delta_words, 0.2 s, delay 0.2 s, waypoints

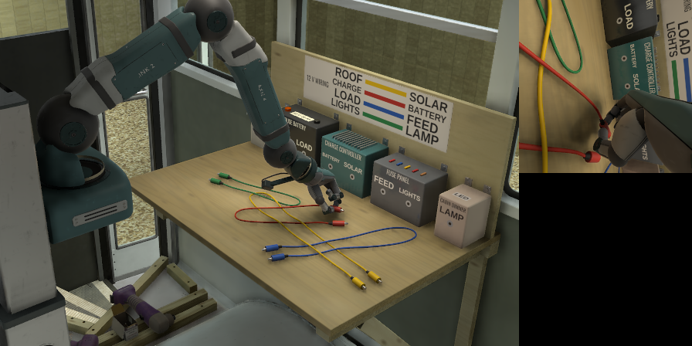R 196 789 1410, 48 84 -27, 49 0 87, 2, tips 18 34 106, 18 58 108, 6 44 66. Base. Camera 806, 0 44 90, 100 -1 0

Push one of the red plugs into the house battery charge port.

R left 2 up 12 away 6 tipaway 0 close 2t500506497i502491495m500501498 B500500500
